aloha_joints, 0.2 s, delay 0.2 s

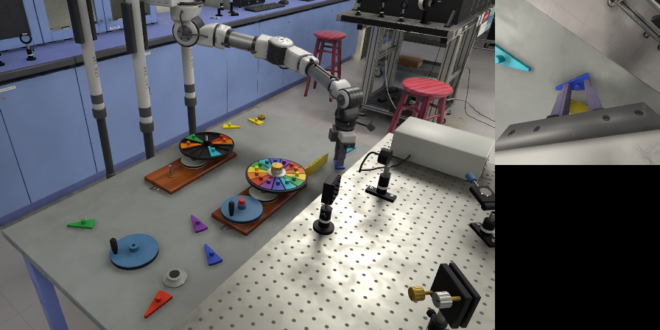R joints -16 84 98 50 -90 -80 -67, 903 -110 26, 0 0 -100, 54 -84 0, 26. Torso joints 636. Base. Camera 1123 -1282 693, -37 77 -52, 89 45 2
[-0.276, 1.458, 1.703, 0.877, -1.569, -1.401, -1.174, 0.24, 0.636, 0.000, 0.000, 0.000]

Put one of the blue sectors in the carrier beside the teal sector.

[-0.274, 1.453, 1.704, 0.874, -1.565, -1.397, -1.174, 0.07, 0.636, 0.000, 0.000, 0.000]
